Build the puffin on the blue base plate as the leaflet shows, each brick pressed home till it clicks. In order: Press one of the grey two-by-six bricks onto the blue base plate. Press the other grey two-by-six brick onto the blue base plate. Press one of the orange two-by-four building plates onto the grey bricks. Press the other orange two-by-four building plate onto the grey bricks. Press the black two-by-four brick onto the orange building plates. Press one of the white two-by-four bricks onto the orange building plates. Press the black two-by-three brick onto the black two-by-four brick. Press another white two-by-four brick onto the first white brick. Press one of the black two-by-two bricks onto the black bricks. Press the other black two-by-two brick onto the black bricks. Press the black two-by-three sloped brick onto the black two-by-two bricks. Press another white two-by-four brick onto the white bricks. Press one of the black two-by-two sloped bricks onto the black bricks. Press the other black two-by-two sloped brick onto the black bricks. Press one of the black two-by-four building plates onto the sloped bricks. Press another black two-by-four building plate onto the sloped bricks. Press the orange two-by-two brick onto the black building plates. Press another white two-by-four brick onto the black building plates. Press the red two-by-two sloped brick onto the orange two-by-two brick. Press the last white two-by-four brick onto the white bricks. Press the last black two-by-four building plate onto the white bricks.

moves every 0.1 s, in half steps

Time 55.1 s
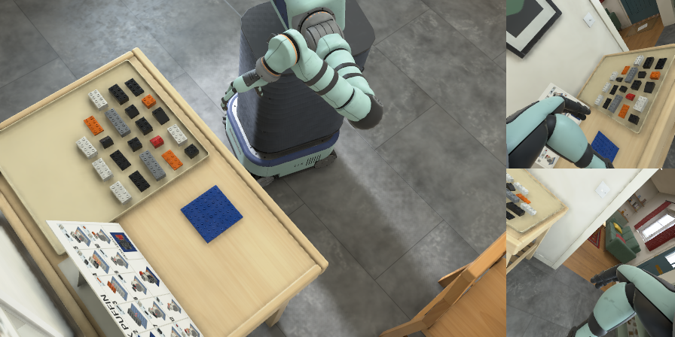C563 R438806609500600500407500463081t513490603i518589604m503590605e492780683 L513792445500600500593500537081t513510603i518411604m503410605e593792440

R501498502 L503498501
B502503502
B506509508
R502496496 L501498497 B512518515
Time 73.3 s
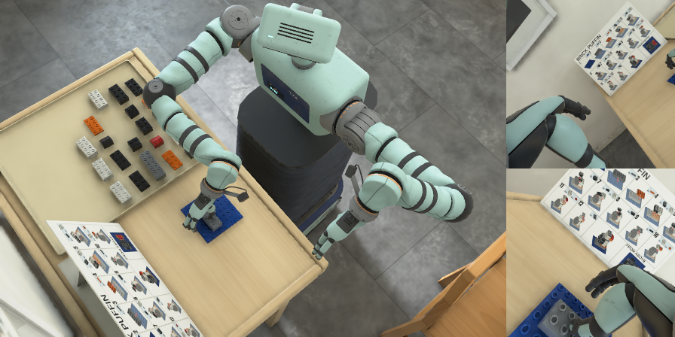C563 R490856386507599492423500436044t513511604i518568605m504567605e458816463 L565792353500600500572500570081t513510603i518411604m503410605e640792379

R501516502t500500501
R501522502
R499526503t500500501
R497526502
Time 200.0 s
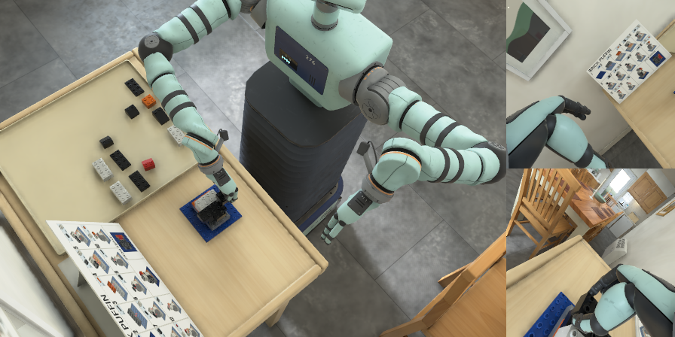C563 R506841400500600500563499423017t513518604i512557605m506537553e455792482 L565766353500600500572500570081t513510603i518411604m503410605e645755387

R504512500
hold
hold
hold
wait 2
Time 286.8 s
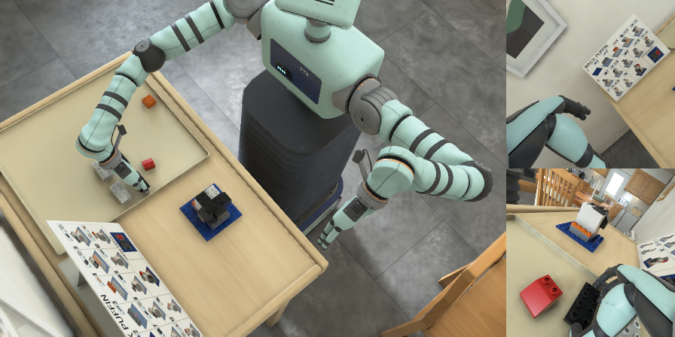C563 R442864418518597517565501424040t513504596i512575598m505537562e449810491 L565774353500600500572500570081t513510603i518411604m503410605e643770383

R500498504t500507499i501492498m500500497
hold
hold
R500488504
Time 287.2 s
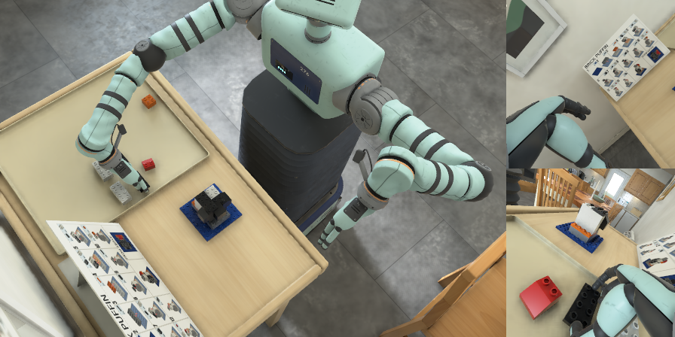C563 R442863418518597516565500424036t514506596i513572596m505537559e449810491 L565774353500600500572500570081t513510603i518411604m503410605e643770383

R502474503
R510450501t499506499i500494499m500500499
R521430496
R543426490501500497500t500508499i500492499m500500498e489464502
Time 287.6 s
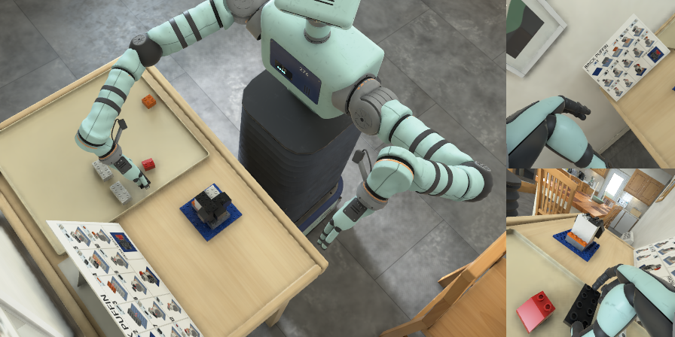C563 R444854418518597516565501424036t513506595i513572596m505537558e446806494 L565774353500600500572500570081t513510603i518411604m503410605e643770383

R564430482
R573438478501500497500t501510499i501490498m500500498
R580444477502500496500
R583452474t501512499i502489498m500500498
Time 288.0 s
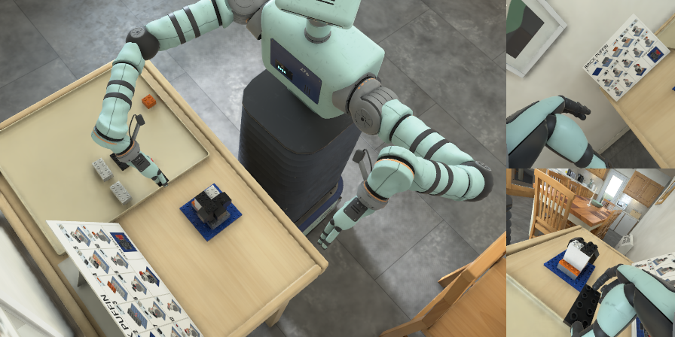C563 R460840413520596518565501424036t513506595i512572596m505537556e445800493 L565774353500600500572500570081t513510603i518411604m503410605e643770383

R586460472501500497500
R590470475501500497500t500513499i501487498
R592478474501500497500t501514498m500500499
R591486472501500497500t501515498i501486497
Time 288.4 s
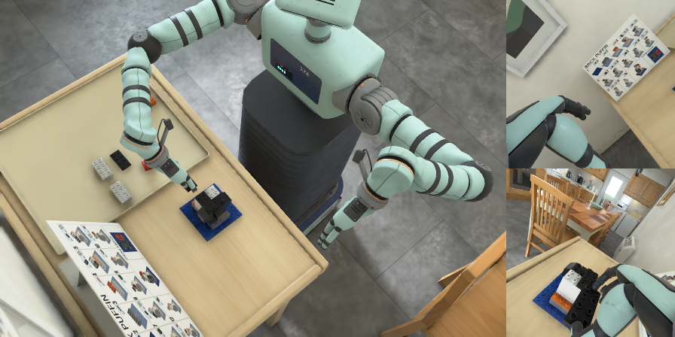C563 R480834406521596519565501424036t513506595i513572596m505537555e448797486 L565774353500600500572500570081t513510603i518411604m503410605e643770383

R586494475501500497500e522494463
R572502479i502485497m500501499
R554512485
R534516493499502498500
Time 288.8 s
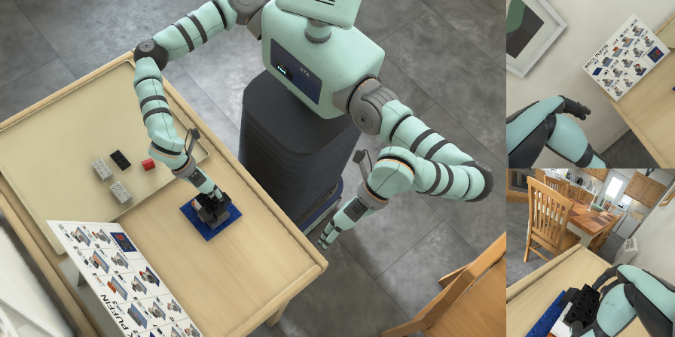C563 R496835401522596520565501424036t514506595i513572596m505538554e453796479 L565775353500600500572500570081t513510603i518411604m503410605e643770383

R516518499
R504510502
R499502503
hold
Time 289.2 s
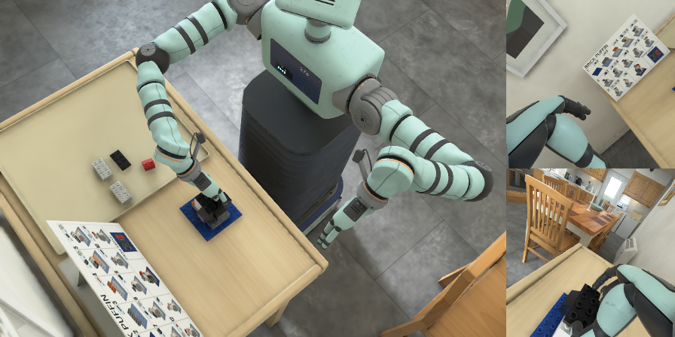C563 R498838400522596519565500424037t514506595i513572596m505538553e453798479 L565774353500600500572500570081t513510603i518411604m503410605e643770383

hold
R499502503502498496500
R498508501505498492500
R498508501504498495500
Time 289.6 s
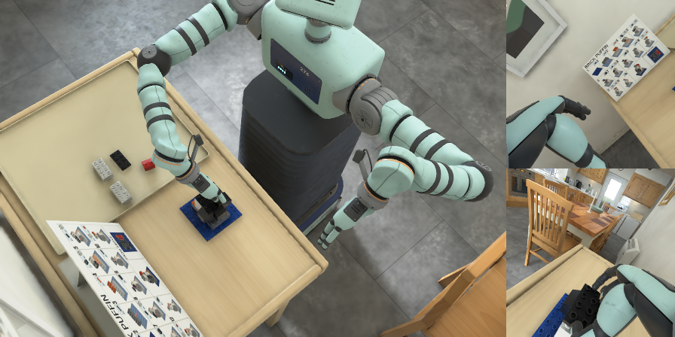C563 R498839400525594522565500424037t514506595i513572596m505538553e454800478 L565775353500600500572500570081t513510603i518411604m503410605e643770383

R499506503502500499500
R499502503
hold
hold
R499500503
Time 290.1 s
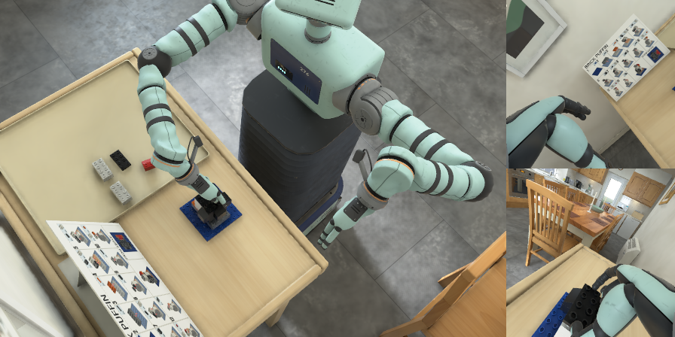C563 R498840400525594522565500424037t514506595i513572596m505538553e455800478 L565774353500600500572500570081t513510603i518411604m503410605e643770383

R499502503
R499504503
R500504504
hold
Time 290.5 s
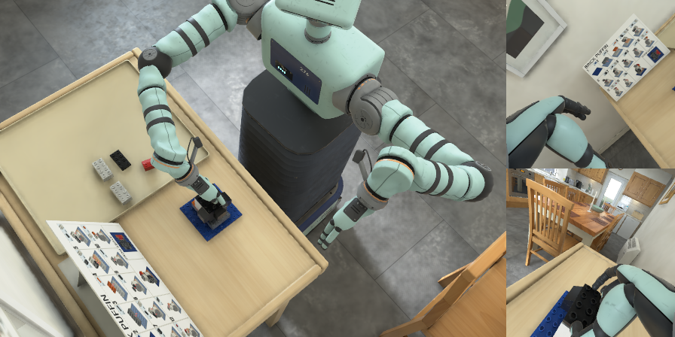C563 R498841400526594522565500424037t514506595i513572596m505538553e455801478 L565775353500600500572500570081t513510603i518411604m503410605e643770383

hold
R499506503
R499512503
R500516504
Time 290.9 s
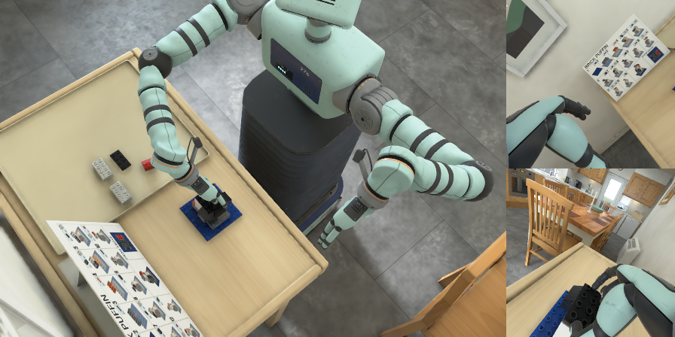C563 R498841400526594522565500424037t514506595i513572596m505538553e455802478 L565774353500600500572500570081t513510603i518411604m503410605e643770383

R500522504
R500524504
R500524504
R500524504
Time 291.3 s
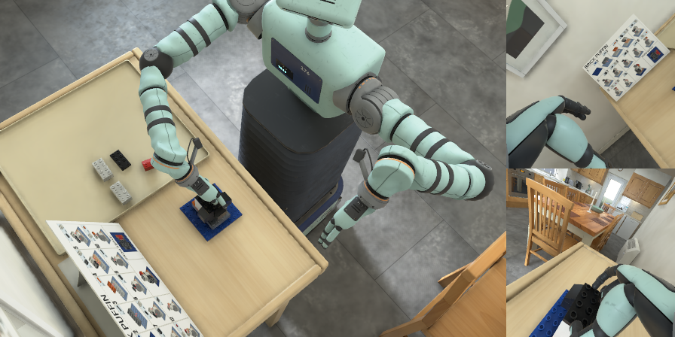C563 R498842400526594521565499424037t515506594i514572595m505538553e455802478 L565774354500600500572500570081t513510603i518411604m503410605e643770383

hold
R500516504
R500508504
R500502504
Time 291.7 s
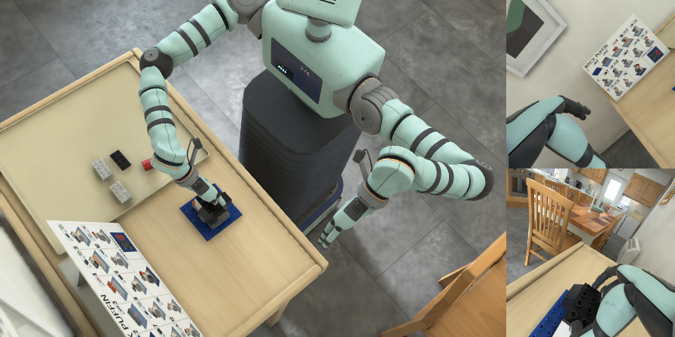C563 R498842400526594522565500424037t515505594i514572595m505538553e455802477 L565775353500600500572500570081t513510603i518411604m503410605e643770383

R500498504
hold
hold
hold
hold
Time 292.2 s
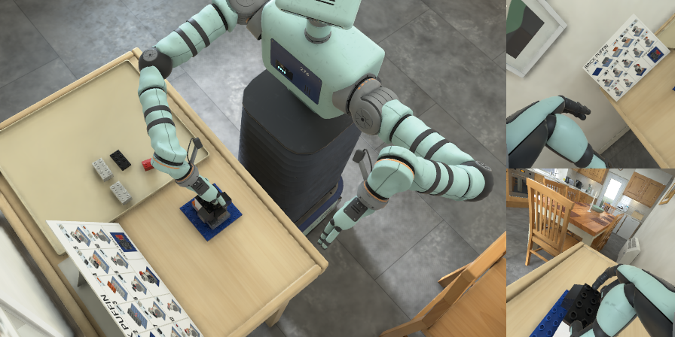C563 R498842400525594522565500424037t514506595i513572595m505538553e455802478 L565774353500600500572500570081t513510603i518411604m503410605e643770383

R500498504t500511499i501489499m500500499
R500496504t500504500i500496500m500500499
R499494503t500499501i500500501m500500501
R499490503t500498502i500501502m500500501
R502482503t499498503i500503503
R502474503t500496505i500506506m500499502
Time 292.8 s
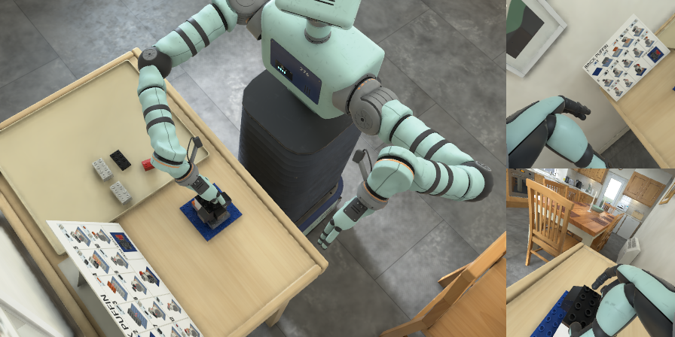C563 R498840400525594522565500424039t514504597i513574597m505538554e455801478 L565774353500600500572500570081t513510603i518411604m503410605e643770383

R499468503t500494507i500506507m500499504
R499466503t500495505m500500505
R499472503t499497503m500500505
R499480503i499500501m500500504
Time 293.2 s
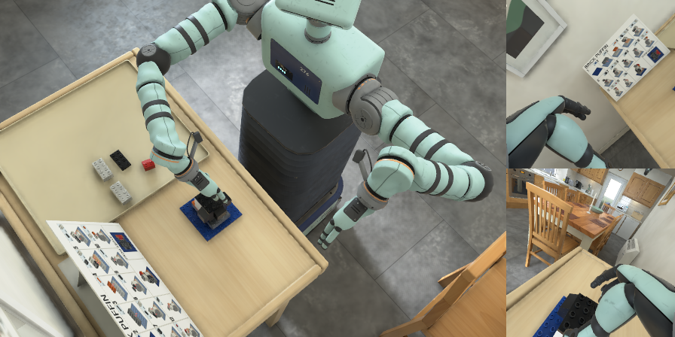C563 R498834400525594522565500424048t514499603i513580604m505537559e454797478 L565774353500600500572500570081t513510603i518411604m503410605e643770383

Rm500499503
R502494503
Rm500500501
Rm500500501
hold
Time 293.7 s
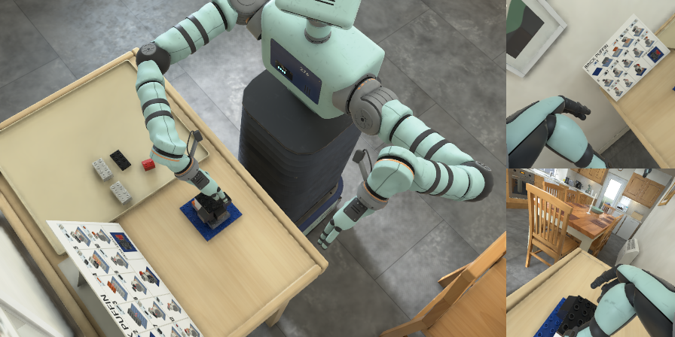C563 R498833400525594522565500424048t513498604i512580605m505537562e454797477 L565774353500600500572500570081t513510603i518411604m503410605e643770383

R499498503t500499500i501502500m500500504
Rt500496500i503504500m499501517
Rt500493500i504507500m498519535
Rt500493499i504506499m498546537
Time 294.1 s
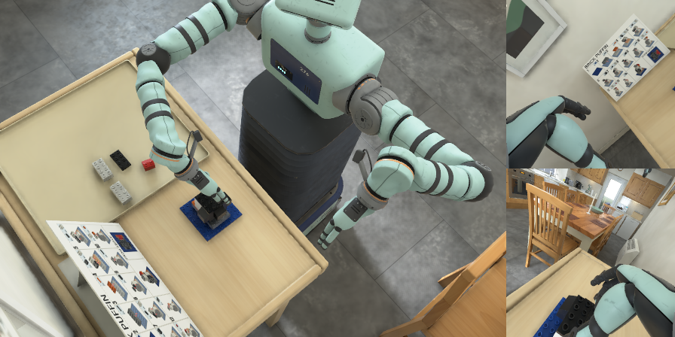C563 R498833400525594522565500424060t513493604i516587605m504544590e454797477 L565774353500600500572500570081t513510603i518411604m503410605e643770383

Rt500495499i503504499m499545524
Rm500534508
Rm500517500
hold
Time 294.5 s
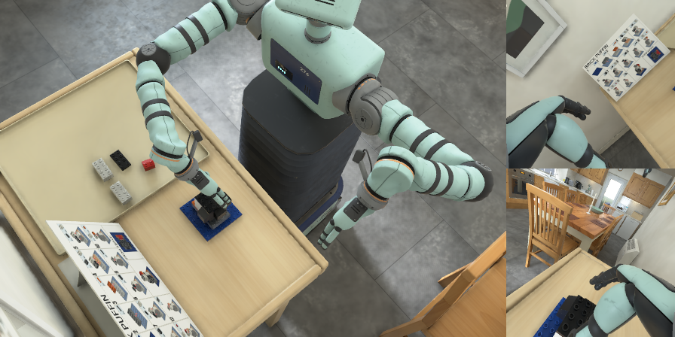C563 R498833400525594522565500424081t513489603i518586605m503588605e454797477 L565774353500600500572500570081t513510603i518411604m503410605e643770383

hold
R492498517498500501500t500508501i500498500m500496500
R482498535t500514501i500493500m500490500
R468498558498498504500t500516501i500491500m500488500
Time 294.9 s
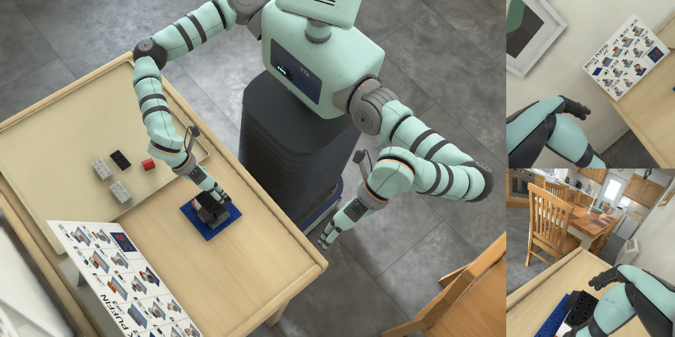C563 R495833405524595521565500424069t513499604i517580607m503582605e451797481 L565775353500600500572500570081t513510603i518411604m503410605e643770383

R456500577496498505500t500507500i500493499m500488500e458496573
R451500589494498506500t500505500i500494499m500495500
R447500594494498506500i500497499m500495500
R446506595495498508500t500504500i500501500m500499500
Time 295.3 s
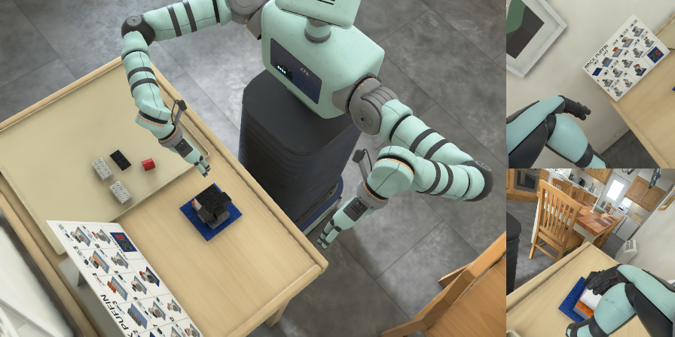C563 R484834423519597516566499425055t513506604i517573605m503574605e442797500 L565774353500600500572500570081t513510603i518411604m503410605e643770383

R446510592495498508500t500509500i500497500m500497500
R446514592495498508500t500501500i500498500
R447516594494498509500t500498500
R447516594494498509500
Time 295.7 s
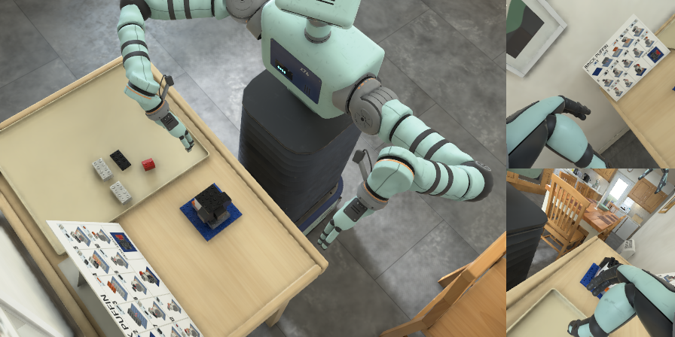C563 R472838443513599511566499425051t513508604i517571605m503572605e438797524 L565775353500600500572500570081t513510603i518411604m503410605e643770383

R447518594495498508500
R447518594495496508500
R446518592494496509500
R446518592494498509500
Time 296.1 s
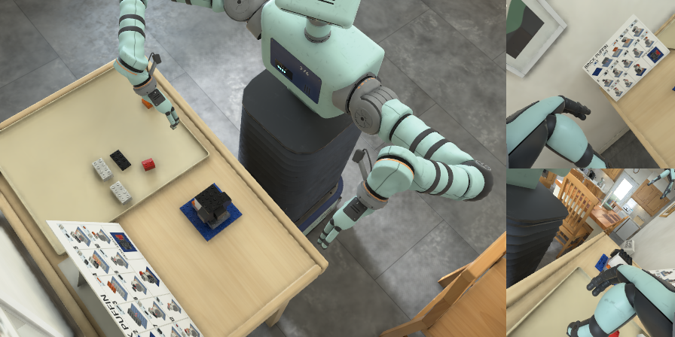C563 R460842463506600505568500426052t513507604i517571605m503572605e441794546 L565774353500600500572500570081t513510603i518411604m503410605e643770383

R448518591495498508500
R450520590495498508500
R452522586494498506500
R459526570496500505500e524466542
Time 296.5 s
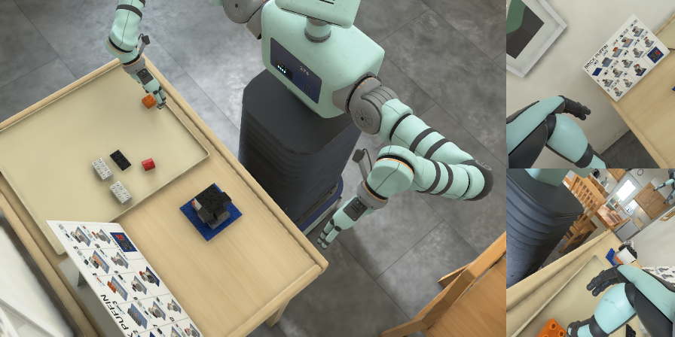C563 R448847482502600500568499427052t513507604i517571605m503572605e449786563 L565774353500600500572500570081t513510603i518411604m503410605e643770383

R469530552498500504500
R482530532
R495524515
R500512504
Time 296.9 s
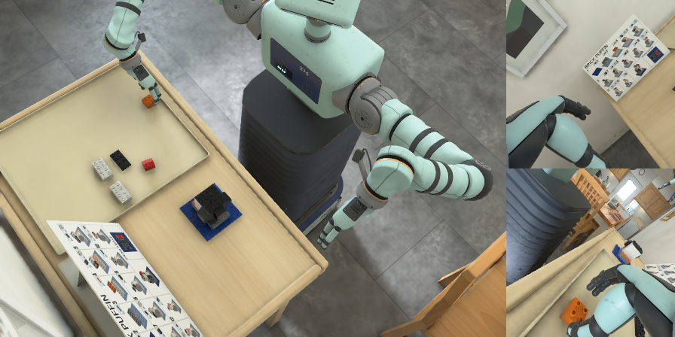C563 R445854488501600500569499427052t513507604i517571605m503572605e451785566 L565774353500600500572500570081t513510603i518411604m503410605e643770383

R501502502501500502500
hold
hold
hold
hold
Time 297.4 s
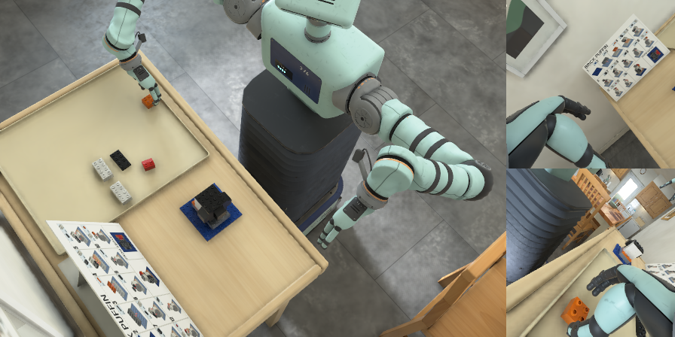C563 R445854488500600500569500427052t513507604i517571605m503572605e451785566 L565774353500600500572500570081t513510603i518411604m503410605e643770383

R502498499
hold
hold
hold
R501508502t500505500i500495500m500495500
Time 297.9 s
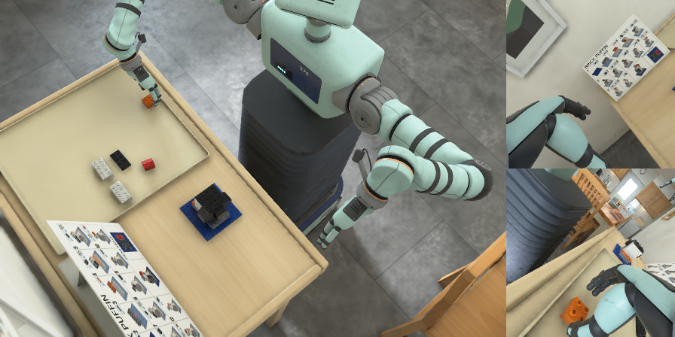C563 R445854487500600500569500427052t513507604i517571605m503572605e451785566 L565774353500600500572500570081t513510603i518411604m503410605e643770383

R501518502
R501524502t500505500i500495500m500495500
R501524502t500504500i500495500m500495500
R501514502t500504500i500495500m500495500
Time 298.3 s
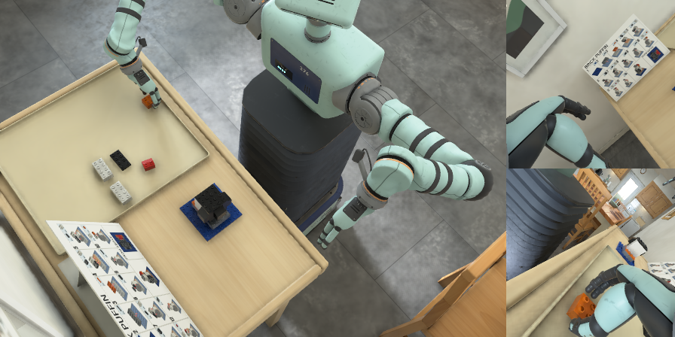C563 R445859488500600500569500427041t513512604i517565605m503566605e450789566 L565774353500600500572500570081t513510603i518411604m503410605e643770383

R501506502t500504500i500495500m500495500
Rt500504500i500495500m500495500
Rt500504500i500495500m500495500
Rt500504500i500495500m500495500
